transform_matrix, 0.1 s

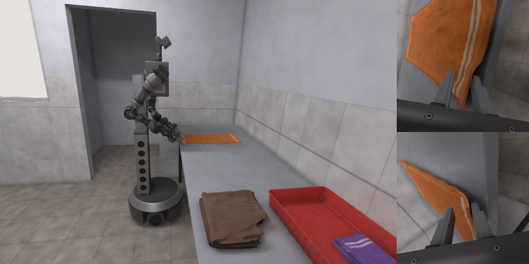R 251 -125 30, 77 29 -57, -60 2 -80, 28. L 247 65 32, 77 -27 -58, -60 2 -80, 28. Base. Camera 92 -1753 638, 18 94 -30, 98 -17 4
right matrix: 0.224 -0.598 0.770 0.251 -0.956 0.019 0.293 -0.125 -0.190 -0.801 -0.567 0.030; gripper: 0.028
left matrix: -0.228 -0.601 0.766 0.247 -0.962 0.016 -0.274 0.065 0.153 -0.799 -0.582 0.032; gripper: 0.028
base: 0.000 0.000 0.000

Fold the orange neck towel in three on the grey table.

right matrix: 0.224 -0.598 0.770 0.236 -0.956 0.019 0.293 -0.126 -0.189 -0.802 -0.567 0.029
left matrix: -0.228 -0.603 0.764 0.234 -0.962 0.016 -0.274 0.067 0.153 -0.797 -0.584 0.032
base: 0.000 0.000 -0.001
